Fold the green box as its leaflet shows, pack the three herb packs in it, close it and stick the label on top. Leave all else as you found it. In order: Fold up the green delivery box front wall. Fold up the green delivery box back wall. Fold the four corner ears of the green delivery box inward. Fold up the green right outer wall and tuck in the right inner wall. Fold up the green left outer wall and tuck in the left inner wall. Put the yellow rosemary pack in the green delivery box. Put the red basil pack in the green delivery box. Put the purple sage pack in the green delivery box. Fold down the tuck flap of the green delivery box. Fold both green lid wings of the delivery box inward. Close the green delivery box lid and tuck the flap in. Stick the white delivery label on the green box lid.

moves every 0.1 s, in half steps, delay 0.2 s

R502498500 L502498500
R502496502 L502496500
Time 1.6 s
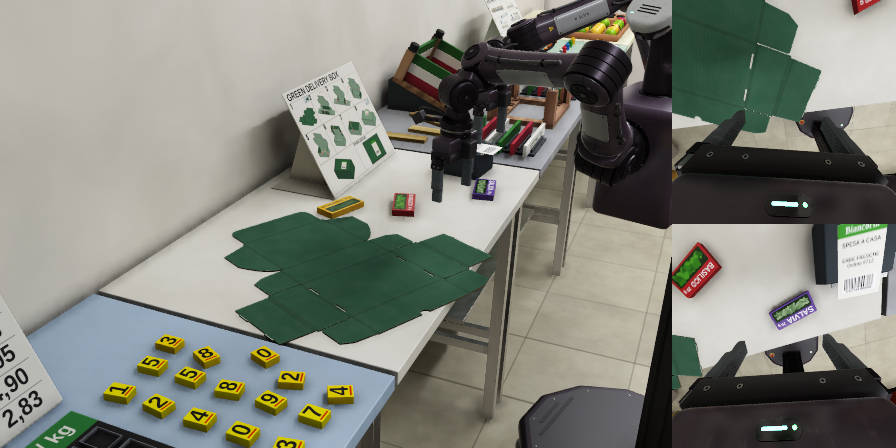C524 R599655731500600500562500578110e682565734 L563658644500600500562500578110e615579589

R504492501e496494501 L504490501e497492503
R504482501e496484501 L504482501e496482501
R504474499e496476499 L504474499e496474501
R504468499e496470499 L504468499e496468501
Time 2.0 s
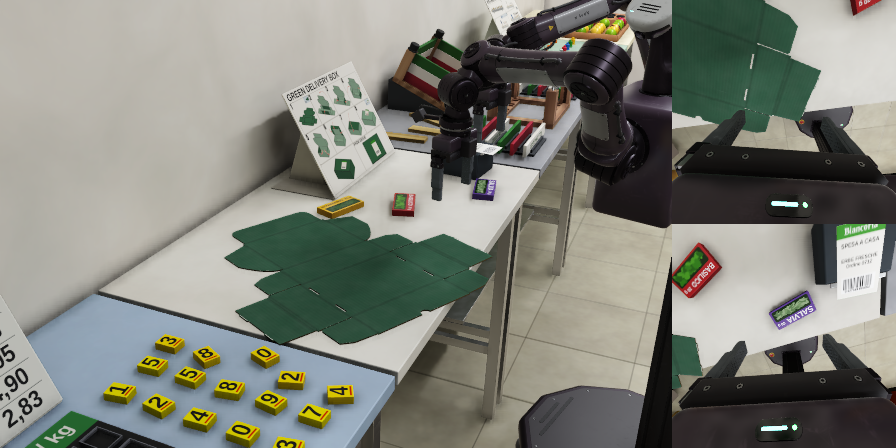C524 R599653732500600500562500578110e682563734 L563656644500600500562500578110e615577589

R502462500e496464499 L502462500e497462503
R502454502e496462499 L502454502e499458504
R502448502e500460498 L504448501e501456506
R504450501e500460498 L504450501e501456504
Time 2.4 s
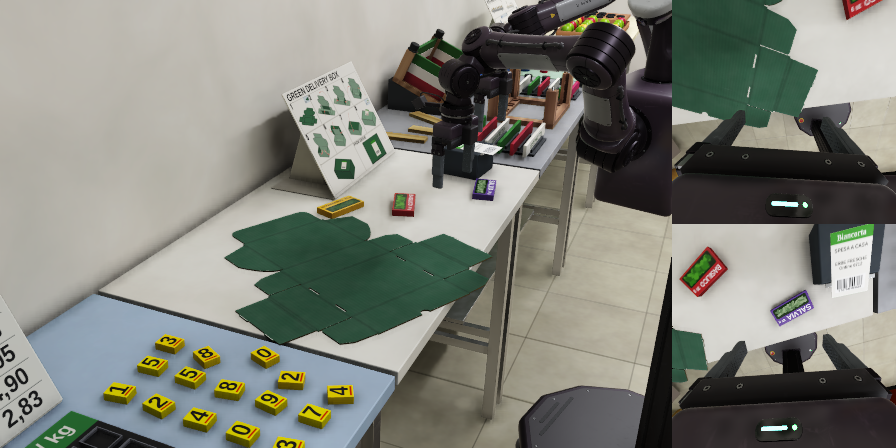C524 R599644731500600500562500578110e682555734 L563647644500600500562500578110e616569589

R504458499e496462499 L504456499e497460503
R504462499e494462501 L502460500e496462501
R502460500e496462499 L502460500e497460503
R502458502e496462499 L502458502e497458503
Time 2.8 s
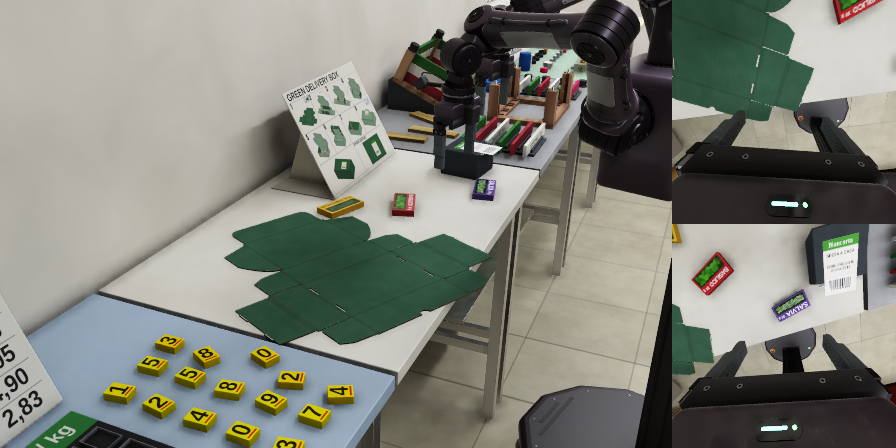C524 R599634731500600500562500578110e682546734 L563637644500600500563500578110e616560589

R502460502e496462501 L504460501e497460503
R504460501e496462501 L504460501e497460503
R504460499e496462499 L504460499e497460503
R504462499e496462499 L502460500e496460501
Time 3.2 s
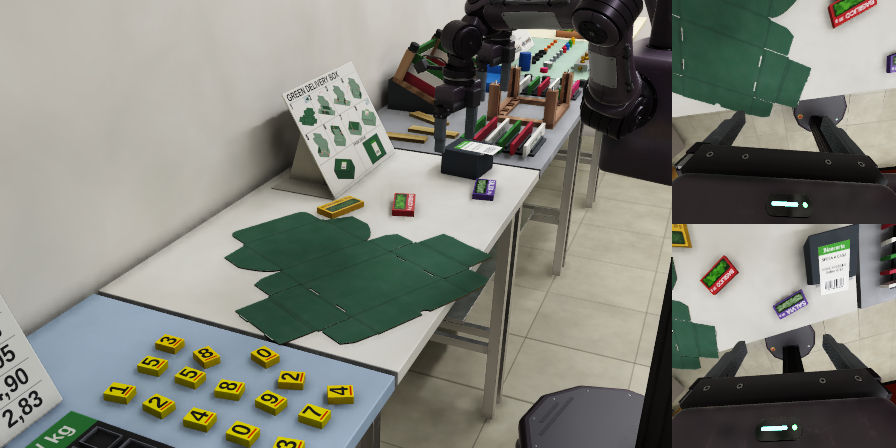C524 R599625732500600500562500578110e682537734 L563628644500600500562500578110e616551589

R502460500e496462499 L502458500e497460503
R502458502e496462501 L504458501e497460503
R504460501e496462501 L504460501e497460503
R504462501e496462501 L504462501e496460501
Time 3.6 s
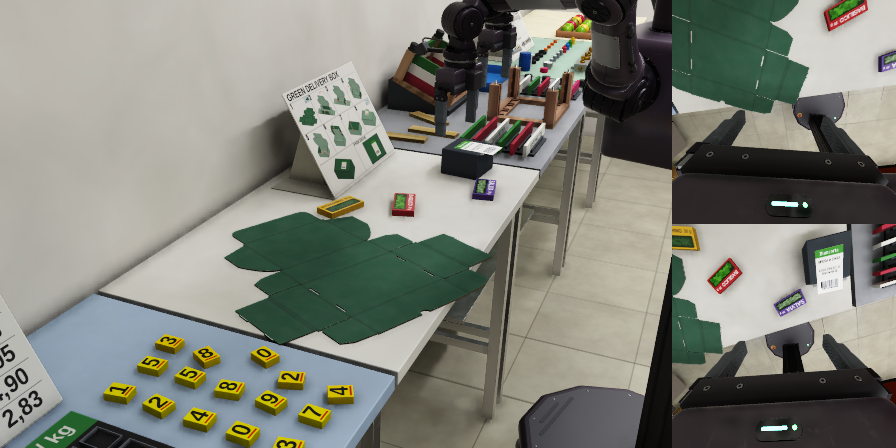C524 R599616731500600500562500578110e682528734 L563619644500600500562500578110e616542589

R504458501e496462499 L504458499e497460503
R504458499e496462499 L504458499e497460503
R502458500e496462499 L502458500e497460503
R502462502e494462499 L502460502e495460503
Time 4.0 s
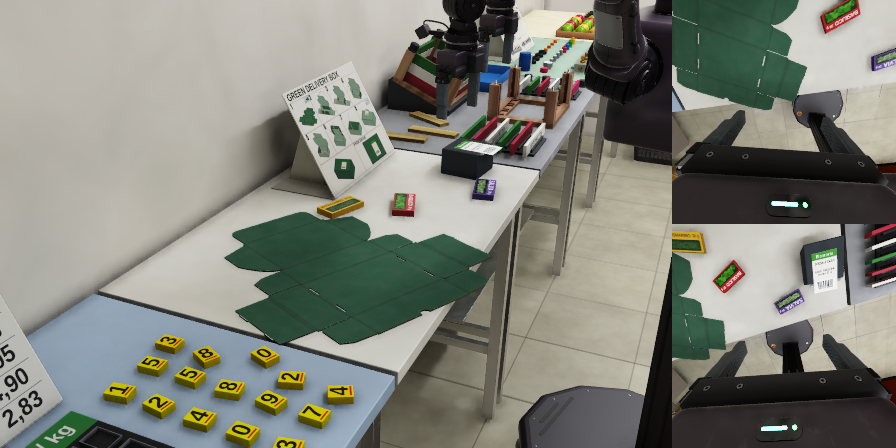C524 R599607731500600500562500578110e682520734 L563611644500600500562500578110e616533589

R504460501e494462501 L504460501e497460503
R504458501e496462501 L504458501e497460503
R504458499e496462499 L504458499e497460503
R504460499e496462499 L504460499e497460503
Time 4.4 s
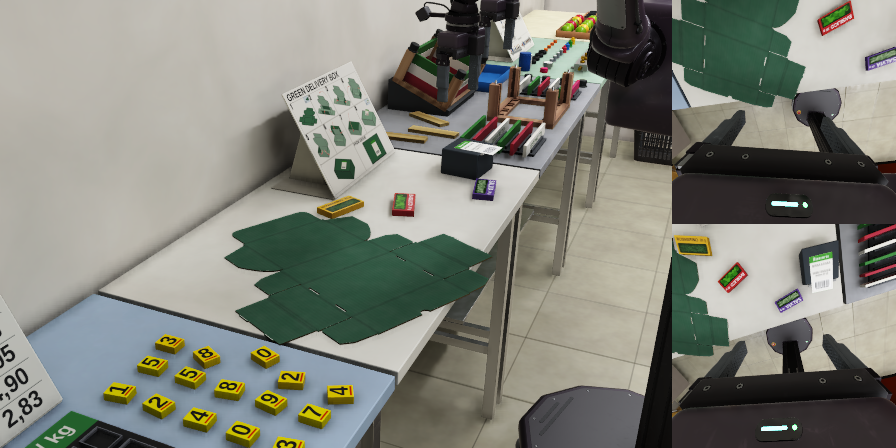C524 R599599732500600500562500578110e682511734 L563602644500600500562500578110e616524589

R504460499e496462499 L504458501e497460503
R504460501e496462499 L504458501e497460503
R504462501e494462501 L504460499e497460503
R504460501e494462501 L504460499e497460503
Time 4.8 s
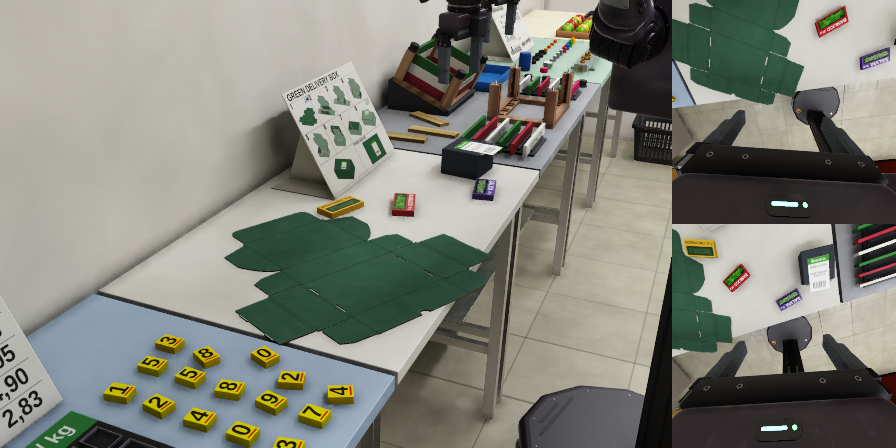C524 R599590731500600500562500578110e682502734 L563593644500600500562500578110e616516589

R502458502e496462499 L502458502e497460503
R502460500e494462499 L504460501e495460503
R504468499e492464502 L504468501e492462500
R504476501e492470502 L504476499e492470500
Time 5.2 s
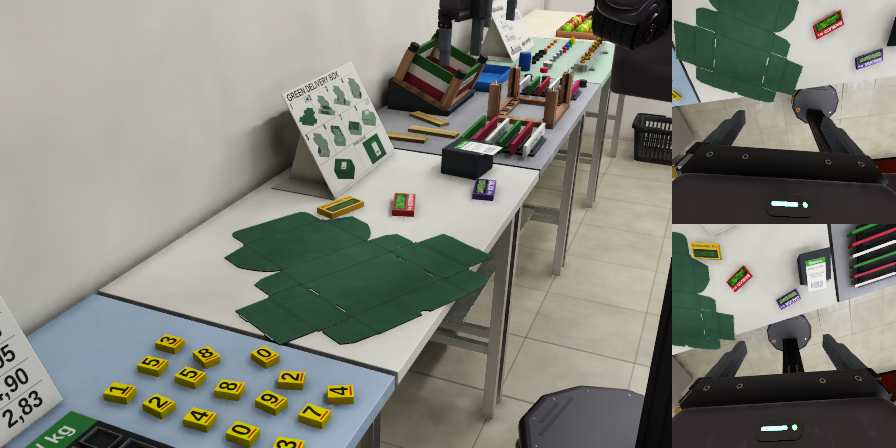C524 R599581732500600500562500578110e682493734 L563584644500600500562500578110e616507589

R504484501e494482501 L504484499e494482501
hold
hold
hold
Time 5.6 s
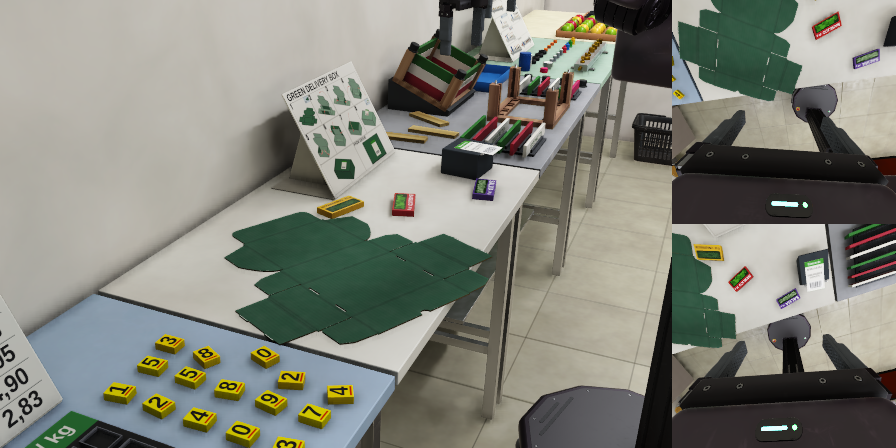C524 R599578731500600500562500578110e682488734 L563581644500600500562500578110e615502589

B500502500
B499505499
B498510498
B497514497
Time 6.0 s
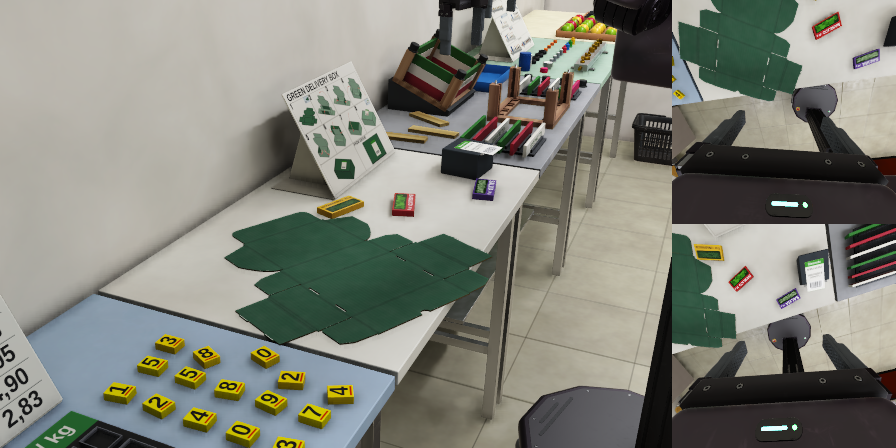C524 R599578731500600500563500578110e681488734 L563581644500600500563500578110e615502588

B496518497
B496523496
B495527495
B494530494
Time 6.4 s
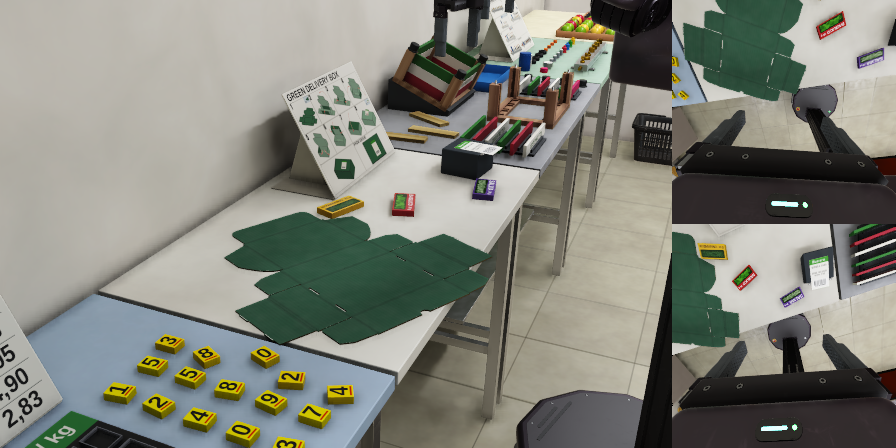C524 R595578725500600500563500577110e678488726 L559581638500600500563500577110e610503581

B493533494
B493537493
B493541492
B492544492
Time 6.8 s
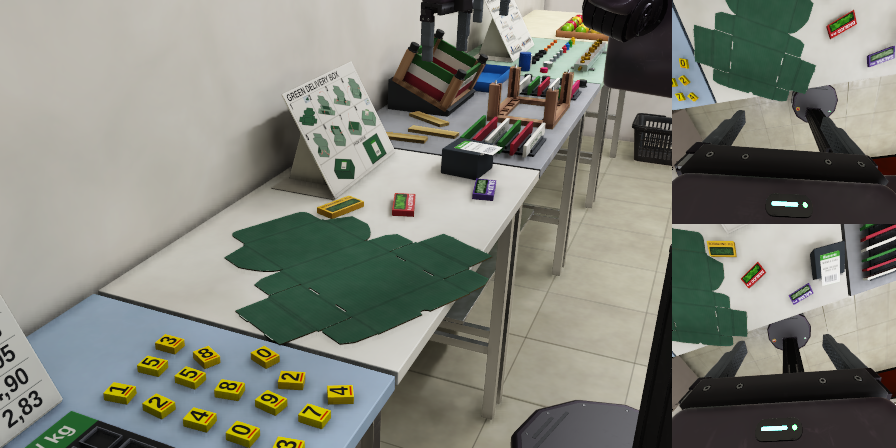C524 R589578713500600500565500576110e672488713 L551581627500600500565500576110e602502570

B491546491
B491548491
B491551490
B491553490
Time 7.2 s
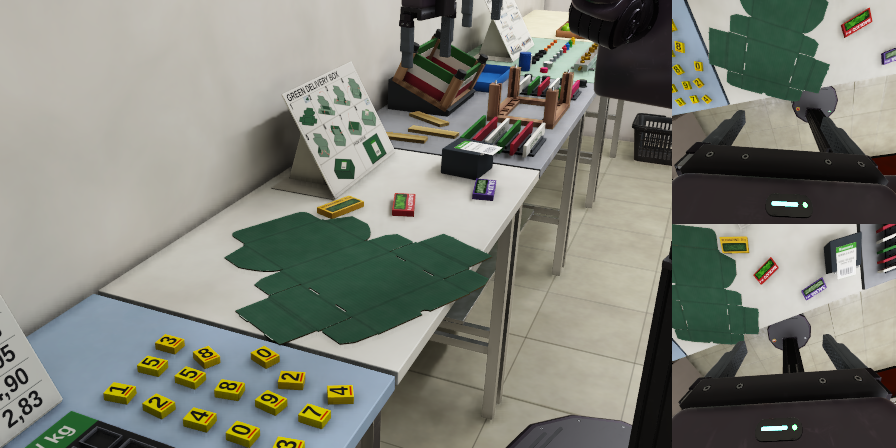C524 R579578695500600500567500574110e663488695 L539581610500600500567500574110e589502554

B490554490
B490555490
B489556489
B489556489
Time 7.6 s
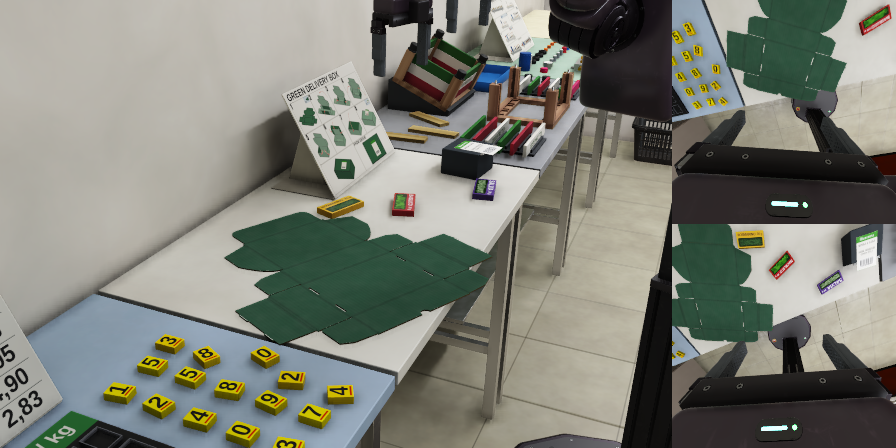C524 R570578679500600500569500572110e652488675 L527581596500600500569500572110e574502536

B489557489
B490557490
B490556490
B490556489
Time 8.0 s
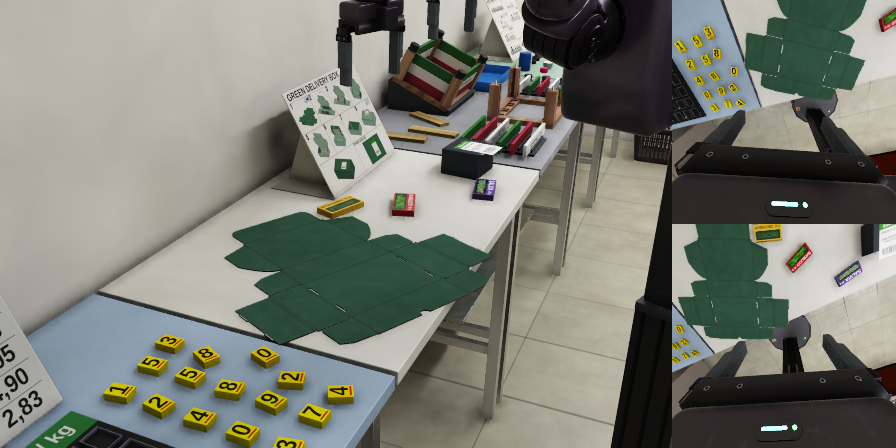C524 R558578660500600500572500570110e640488653 L512581578500600500572500570110e557502517

B490555489
B490553490
B490551491
B491549491
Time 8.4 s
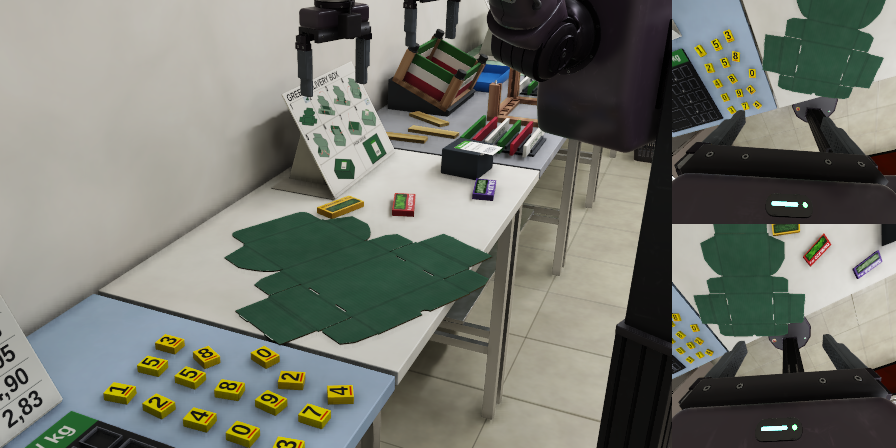C524 R545578643500600500574500567110e628488633 L497581562500600500574500567110e540502499

B491547491
B492545491
B492542492
B493538493
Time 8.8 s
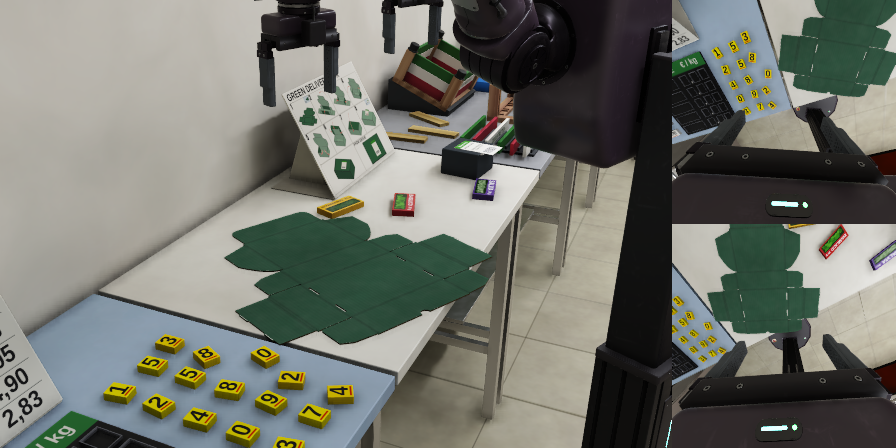C524 R535578628500600500576500565110e617488616 L484581548500600500576500565110e525502485

B493535493
B494532494
B495528495
B496524496
